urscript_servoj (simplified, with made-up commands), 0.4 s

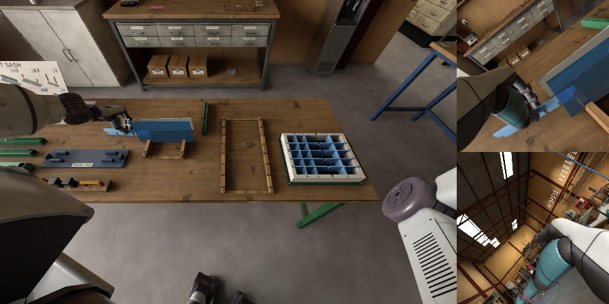R joints 79 13 9 134 -59 -78 72, 513 -530 1575, 75 -64 15, -66 -69 30, 119, tips 21 -14 152, 30 130 154, 6 130 155. L joints 85 100 -97 104 49 -24 53, 500 708 819, 1 0 -100, -95 -32 -1, 1, tips 22 -46 153, 33 -68 154, 9 -67 154. Torso joints 476. Base. Head 24 55. Camera 185 30 1427, 52 23 -82, 41 -91 0
right: servoj([1.3738, 0.2349, 0.1559, 2.3391, -1.0319, -1.3557, 1.2520])
right: rq_move(0)
right: set_thumb([0.021, -0.014, 0.152])
right: set_index([0.030, 0.130, 0.154])
right: set_middle([0.006, 0.130, 0.155])
left: servoj([1.4872, 1.7378, -1.6978, 1.8118, 0.8615, -0.4201, 0.9327])
left: rq_move(253)
left: set_thumb([0.022, -0.046, 0.153])
left: set_index([0.033, -0.068, 0.154])
left: set_middle([0.009, -0.067, 0.154])
set_torso([0.476])
set_base([0.000, 0.000, 0.0000])
set_head([0.4178, 0.9585])

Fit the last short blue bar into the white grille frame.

right: servoj([1.3762, 0.2355, 0.1565, 2.3391, -1.0306, -1.3563, 1.2506])
left: servoj([1.5266, 1.8161, -1.5892, 1.8484, 1.1212, -0.5257, 0.6725])
left: rq_move(254)
left: set_thumb([0.023, -0.061, 0.147])
left: set_index([0.032, -0.060, 0.151])
left: set_middle([0.008, -0.060, 0.151])
